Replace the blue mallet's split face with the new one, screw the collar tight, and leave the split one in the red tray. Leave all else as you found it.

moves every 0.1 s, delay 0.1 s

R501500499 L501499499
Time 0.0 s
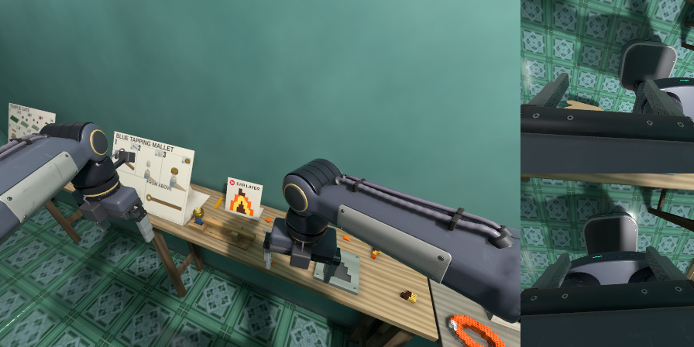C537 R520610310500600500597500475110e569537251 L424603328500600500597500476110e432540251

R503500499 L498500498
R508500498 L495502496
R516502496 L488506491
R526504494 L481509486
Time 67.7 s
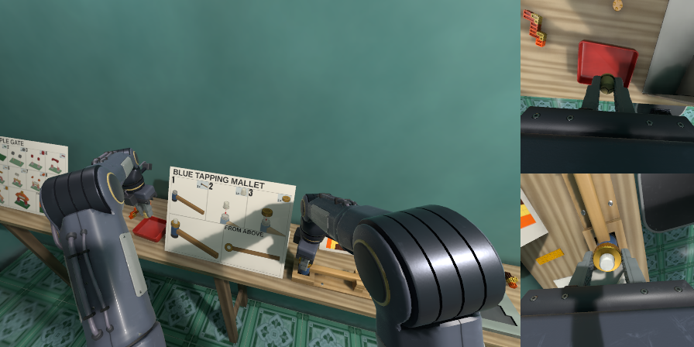C537 R536653341500600500451500413039e537548278 L398648384500600500597500476018e427563316

hold
hold
hold
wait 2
R501499498500486500500
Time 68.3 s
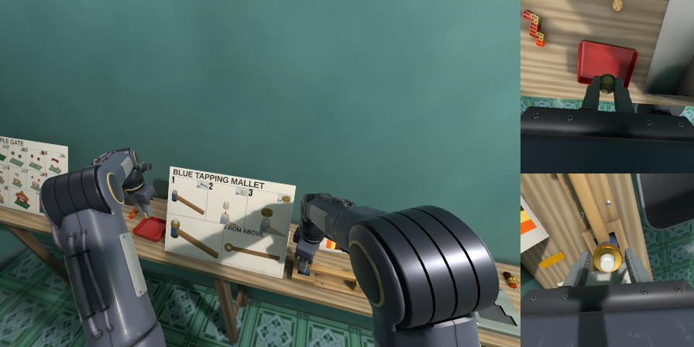C537 R536654341500600500451500413050e537548278 L398648384500600500597500476018e427563316

R501499498500470500500
R501499499500457501500
R500499499500449501500
R500499499501445500500
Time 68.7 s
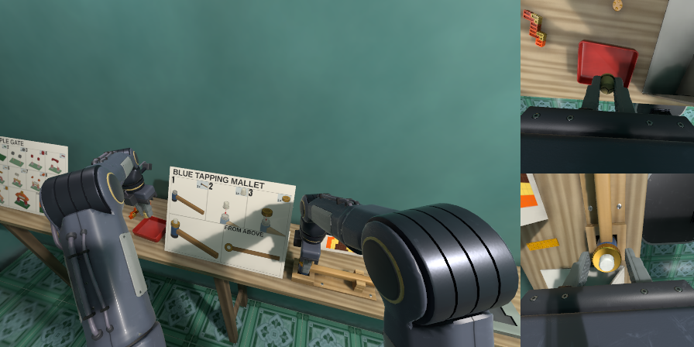C537 R536654341500600500498500400050e545547279 L398648384500600500597500476018e427563316

R500499499501444500500
R501499499500443500500
R501499499500445500500
R500500499500444500500
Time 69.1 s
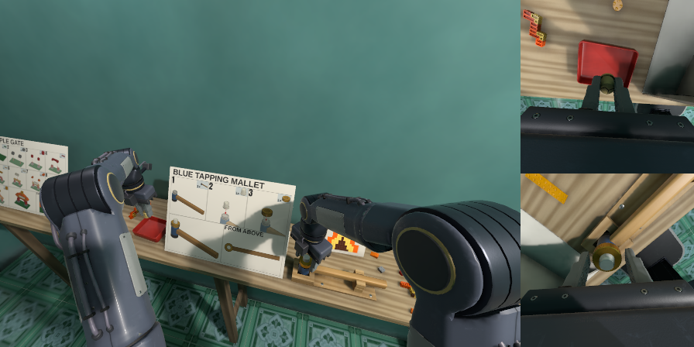C537 R536653341500600500573500432050e554548280 L398648384500600500597500476018e427563316

R500500499500445500500
R501499499500444500500
R501499499500445500500
R501499499500445500500
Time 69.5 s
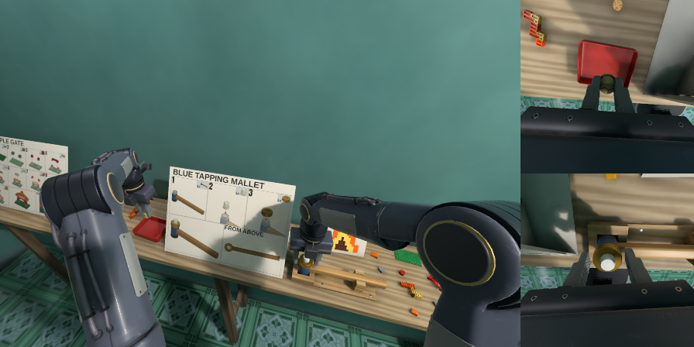C537 R535653341500600500600500509050e561549282 L398648384500600500597500476018e427563316

R501500499500445500500
R500500499500445500500
R500500499500445500500
R501499499500445500500
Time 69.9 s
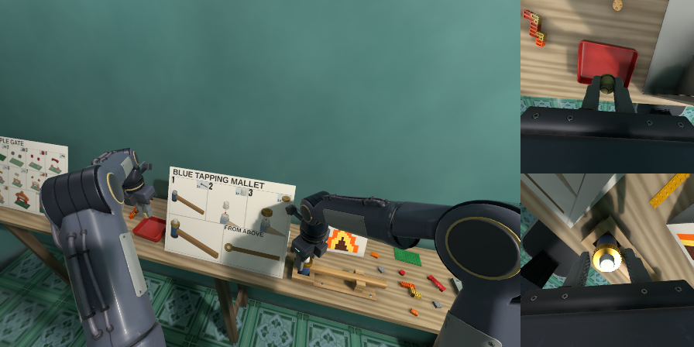C537 R535654341500600500553500585050e569551284 L398648384500600500597500476018e427563316

R501499499500444500500
R501499499500443500500
R500500499500444500500
R500500499501445500500
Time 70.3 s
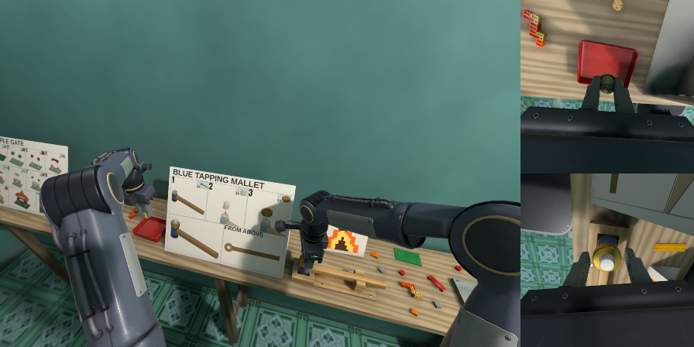C537 R536653341500600500483500598050e575555287 L398648384500600500597500476018e427563316

R500499498501443500500
R501499498500444500500
R501500499500446500500
R501500499500454500500
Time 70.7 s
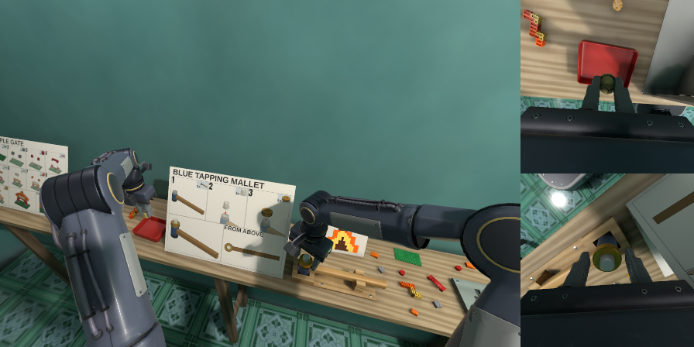C537 R535653341500600500415500553050e581558288 L398648384500600500597500476018e427563316

R500499499500463500500
R500499499500479500500
hold
hold
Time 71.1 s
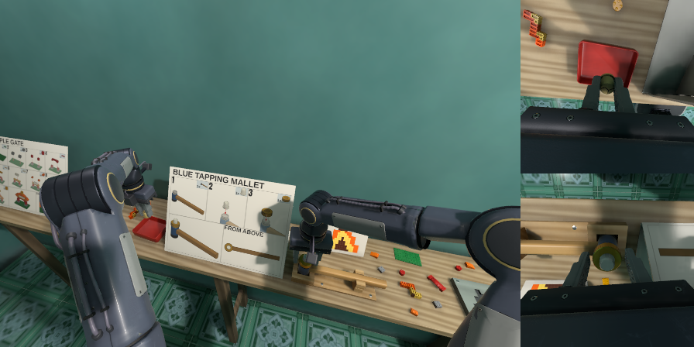C537 R535653341500600500401500510050e583560289 L398648384500600500597500476018e427563316

R501500499500501501460
R501499499500500501460
R501499499500500500460
hold
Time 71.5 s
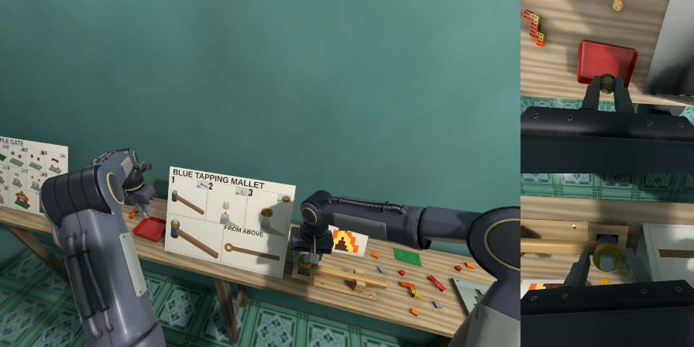C537 R535653341500600500401500511048e584560289 L398648384500600500597500476018e427563316

R500500499500500500460
hold
R500500499500503500500
R500500499500515500500
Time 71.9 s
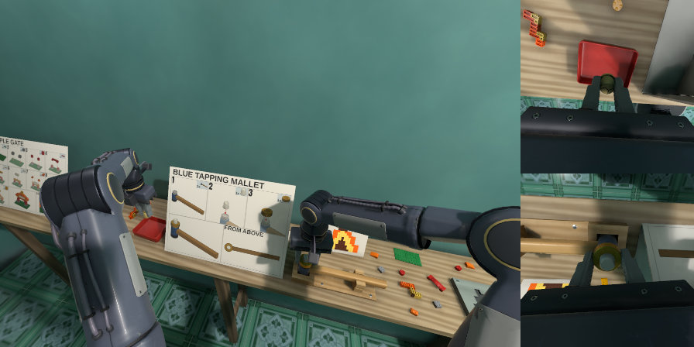C537 R535653341500600500401500511039e583560289 L398648384500600500597500476018e427563316

R500500499500529500500
R500500499500542500500
R500500499500552500500
R500500499500555500500
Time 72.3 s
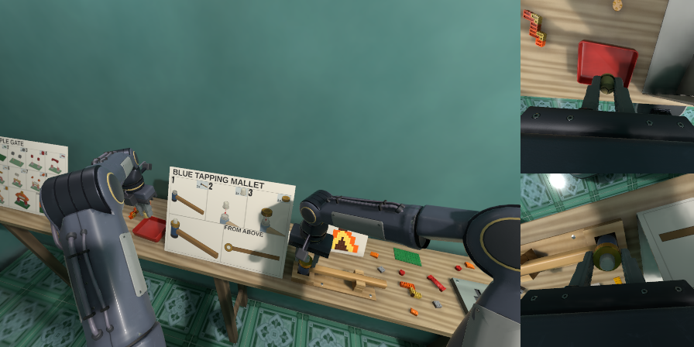C537 R535653341500600500424500565039e579557288 L398648384500600500597500476018e427563316

R500500499500556500500
R500500499500555500500
R500500499500556500500
R500500499500557500500
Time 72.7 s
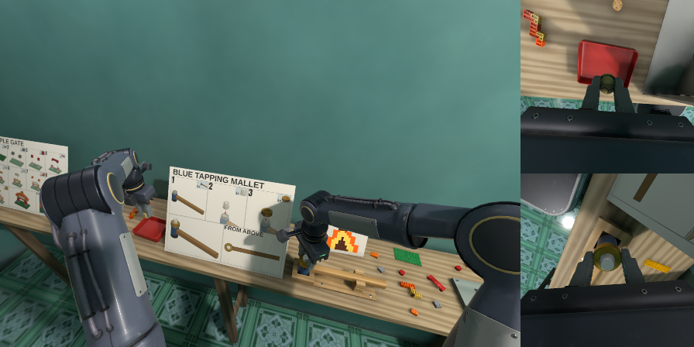C537 R535653341500600500486500599039e573553286 L398648384500600500597500476018e427563316

R500500499500556500500
R500500499500557500500
R500500499500556500500
R500500499500557500500
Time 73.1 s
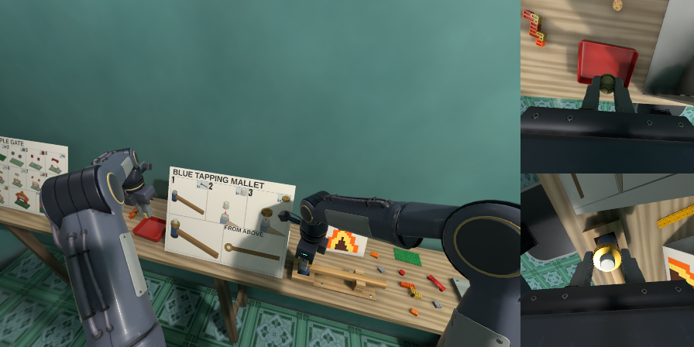C537 R536654341500600500564500577039e566551284 L398648384500600500597500476018e427563316

R500500499500556500500
R500500499500556500500
R500500499500556500500
R500500499501556500500
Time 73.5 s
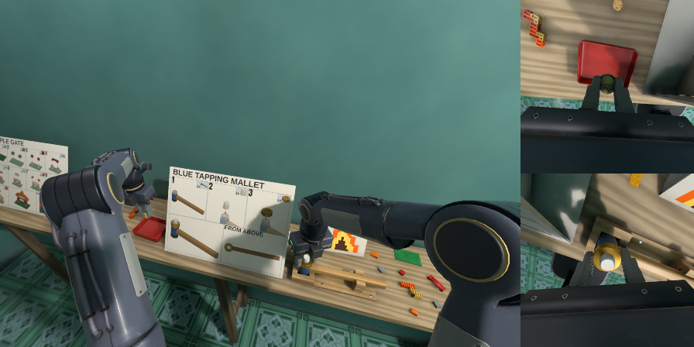C537 R535654341500600500600500504038e559549282 L398648384500600500597500476018e427563316

R501500499501555500500
R501500499500555500500
R501500499500557500500
R500500499500557500500
